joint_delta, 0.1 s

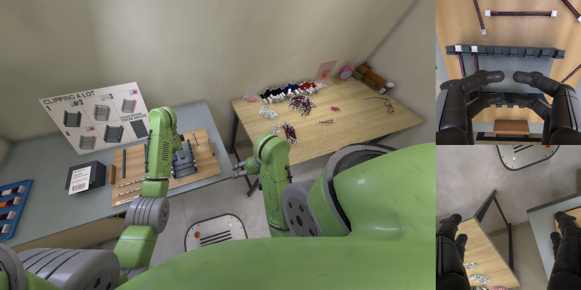R joints 5 -66 72 116 109 159 31, 281 -219 113, 10 -3 -99, 29 96 0, 126, tips 18 -79 144, 18 78 144, -18 78 144, -18 -78 144. L joints -16 -13 71 54 119 148 -41, 484 82 71, 0 0 -100, 100 7 0, 10, tips 18 13 130, 18 -13 131, -18 -13 131, -18 14 131. Torso joints 675. Base. Camera 98 -18 708, 51 -14 -85, -25 -97 0

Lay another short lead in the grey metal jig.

R500500501499500500500500t500500500i500500500m500500500r500500500 L516605439439538452457501t500499500i500500499m500500499r500500500
